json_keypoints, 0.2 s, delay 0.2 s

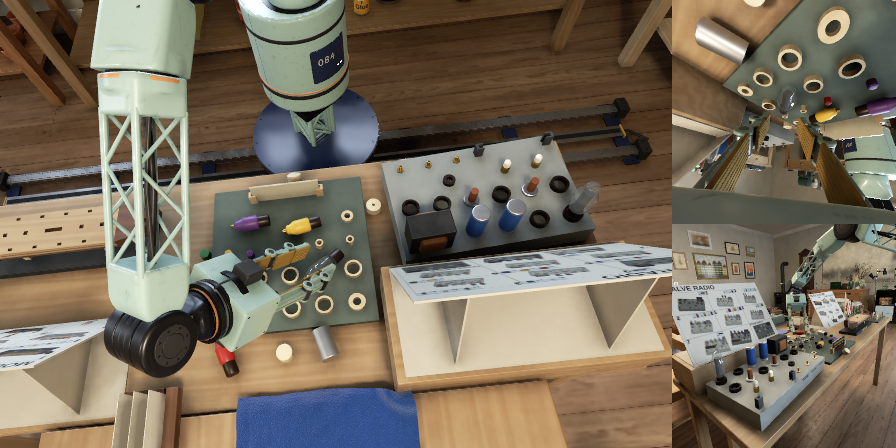R 647 -495 102, -6 75 -66, -100 -8 0, 55. Base. Camera 963 -644 880, -39 27 -88, 68 73 -8
{"arm": {"points": [654.1, -585.2, 181.0, 684.1, -491.8, 102.3, 609.0, -498.1, 102.2]}, "base": [0.0, 0.0, 0.000]}

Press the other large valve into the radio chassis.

{"arm": {"points": [653.4, -585.8, 175.1, 683.8, -492.3, 96.6, 608.7, -498.4, 96.5]}}
